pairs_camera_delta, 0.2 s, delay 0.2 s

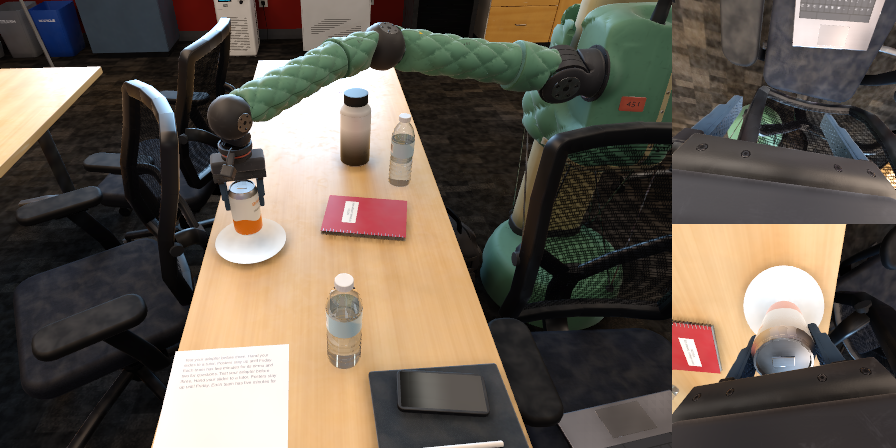R -207 -50 1039, 1 78 63, -98 14 -16, 65. L 788 24 893, 1 78 63, -100 3 -2, 110. Camera 737, -1 -78 -63

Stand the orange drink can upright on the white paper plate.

R: position x=+0 y=+29 z=+24 rotation rx=+0.0 ry=+0.1 rz=+0.0 grip=-15 | L: position x=+0 y=+0 z=+0 rotation rx=-0.1 ry=+0.0 rz=+0.0
